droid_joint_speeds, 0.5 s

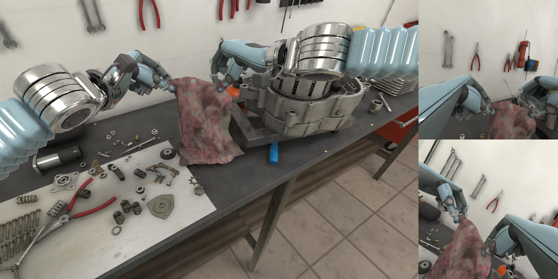R joints 75 96 -68 125 45 -31 72, 569 -199 1121, 26 21 -94, 92 22 31, 0, tips 16 75 126, 19 89 126, 7 69 67, -9 64 58, -22 62 51. L joints 61 41 -40 115 33 -57 90, 583 -83 1130, 4 -74 -67, -98 11 -18, 0, tips 16 -78 126, 19 -90 126, 7 -72 69, -10 -65 58, -22 -63 51. Torso joints 392. Head -19 41. Camera 126 -27 1358, 71 -24 -66, -32 -95 0

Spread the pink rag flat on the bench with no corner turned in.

[-0.04, 0.06, -0.01, 0.04, 0.09, 0.15, 0.03, 1.00, 0.000, 0.000, 0.000, 0.000, 0.000, 0.000, 0.000, 0.000, 0.000, 0.000, 0.000, 0.000, 0.000, 0.000, 0.000, 0.22, 0.26, -0.18, -0.29, 0.92, 0.56, -0.84, 1.00, 0.000, 0.000, 0.000, 0.000, 0.000, 0.000, 0.000, 0.000, 0.000, 0.000, 0.000, 0.000, 0.000, 0.000, 0.000, -0.003, 0.00, 0.00]
